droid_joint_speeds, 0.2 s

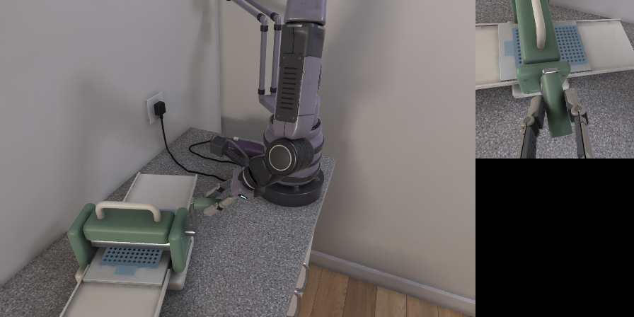R joints -57 40 121 118 -51 129, 306 215 200, 50 -49 -71, -40 -86 32, 23. Camera 446 690 617, -32 -78 -54, -93 37 0

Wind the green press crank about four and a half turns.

[0.06, -0.04, 0.52, -0.41, 0.22, 0.55, 0.80]
